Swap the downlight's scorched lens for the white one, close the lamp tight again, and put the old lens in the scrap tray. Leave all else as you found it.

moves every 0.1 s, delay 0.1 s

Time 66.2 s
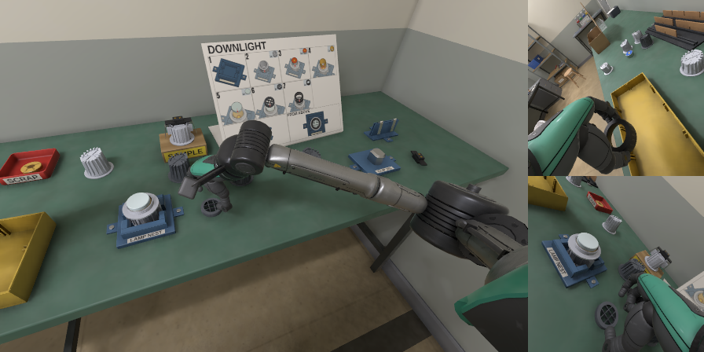C543 R475600335498600502425497567035t515512611i515581612m506544574r490540566l478539560e577570304 L382571289500600500592500539050t515487624i524422626m506421625r490457556l478458551e383507219

R501511501
R501522503
R501527502
R501522501
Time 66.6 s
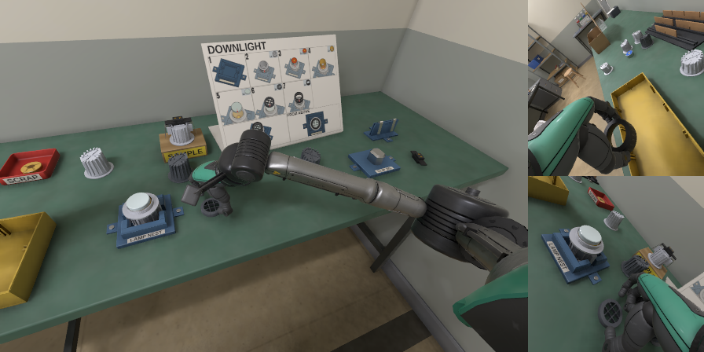C543 R475606336498600501425498567035t515512611i515581612m506544574r490540566l478539560e578571303 L382571289500600500592500539050t515487624i524422626m506421625r490457556l478458551e383507219

R501513500
R501508500
hold
hold
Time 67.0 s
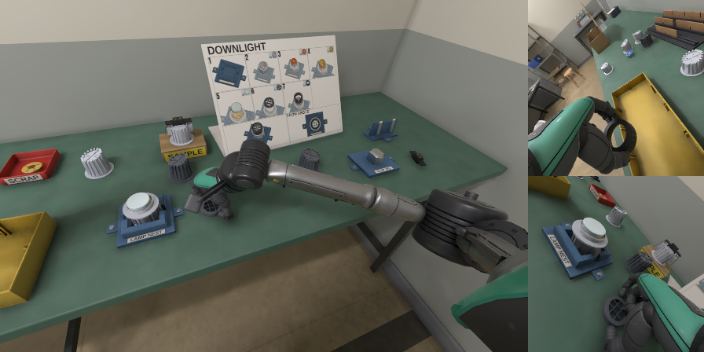C543 R475609336498600502425497567035t515513610i515581612m506544574r490540566l478539560e578572303 L382571289500600500592500539050t515487624i524422626m506421625r490457556l478458551e382508219

Rt501499502
hold
R500506501
R500505501t501505497i501495495
hold
Rt501505497i501496496
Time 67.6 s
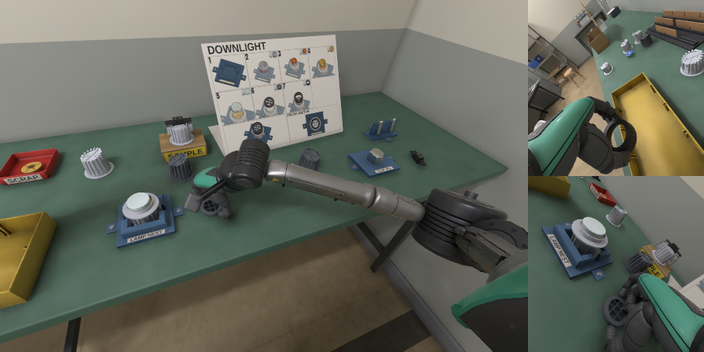C543 R475609336499600501425498567031t515515609i516578610m506544574r490540566l478539560e578572303 L382571289500600500592500539050t515487624i524422626m506421625r490457556l478458551e382507219

Rt500499500i500501500
Rt500501501i500498501m500500499r500500499l501500499
Rt500502501i500496500m500500497r500500497l501500497
Rt501504499i501494498
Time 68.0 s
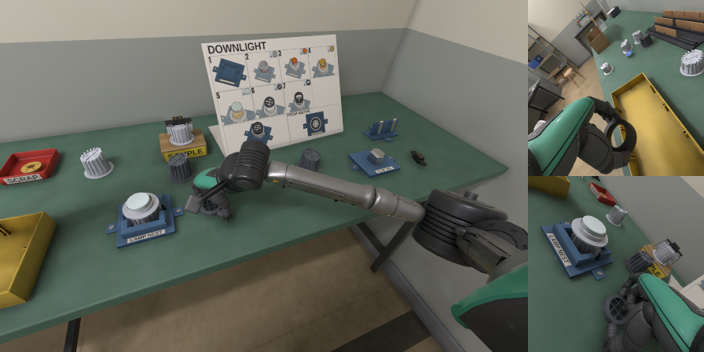C543 R475610336498600502425497567029t515517607i516578609m506544574r490540565l479539559e578572302 L382571289500600500592500539050t515487624i524422626m506421625r490457556l478458551e383507219

Rm500500497r500500497
Rt501505499i501495498m500500497r500500497l501500498
Rm500500497l501500498
Rm500500497r500500497l500500498
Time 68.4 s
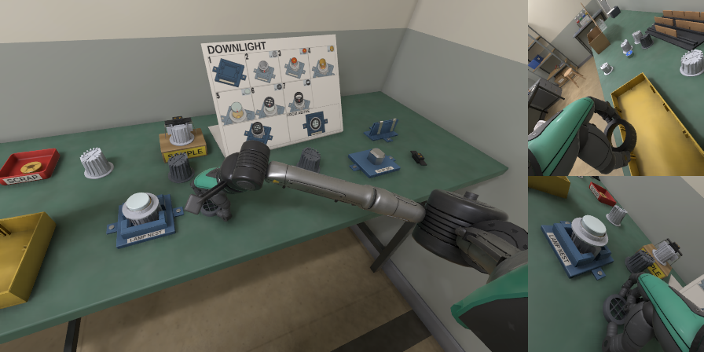C543 R475610336498600502425497567028t516518607i516577608m506544570r490540562l479539556e578572302 L382571289500600500592500539050t515487624i524422626m506421625r490457556l478458551e382507219

R500499499m500500497l500500498
R500489499
R500476500m500500497r500501498l500501498
R499463500
